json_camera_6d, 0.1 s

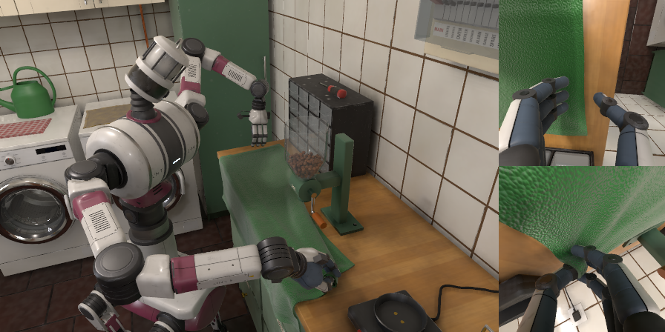R 203 281 949, 64 36 68, -19 -78 59, 0, tips 0 -4 145, 23 -6 143, 0 13 149, -23 -5 143. L 30 -113 1650, -6 92 39, -26 -40 88, 38, tips 0 27 144, 23 -28 146, 0 -28 146, -23 -28 146. Camera 1640, -6 -87 -49
{"right": {"position": [0.203, 0.281, 0.949], "rotation": [-0.742, 0.512, 0.433, -0.192, -0.781, 0.595], "gripper": 0.000, "thumb": [0.000, -0.004, 0.145], "index": [0.023, -0.006, 0.143], "middle": [0.000, 0.013, 0.149], "ring": [-0.023, -0.005, 0.143]}, "left": {"position": [0.030, -0.113, 1.650], "rotation": [-0.964, 0.047, -0.262, -0.258, -0.397, 0.881], "gripper": 0.038, "thumb": [0.000, 0.027, 0.144], "index": [0.023, -0.028, 0.146], "middle": [0.000, -0.028, 0.146], "ring": [-0.023, -0.028, 0.146]}}

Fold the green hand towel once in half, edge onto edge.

{"right": {"position": [0.203, 0.281, 0.949], "rotation": [-0.741, 0.513, 0.433, -0.192, -0.780, 0.596], "gripper": 0.000, "thumb": [0.000, 0.010, 0.138], "index": [0.023, -0.006, 0.143], "middle": [0.000, -0.002, 0.143], "ring": [-0.023, -0.005, 0.144]}, "left": {"position": [-0.015, -0.099, 1.635], "rotation": [-0.959, -0.037, -0.283, -0.253, -0.343, 0.904], "gripper": 0.039, "thumb": [0.000, 0.030, 0.145], "index": [0.023, -0.027, 0.146], "middle": [0.000, -0.028, 0.147], "ring": [-0.023, -0.028, 0.147]}}
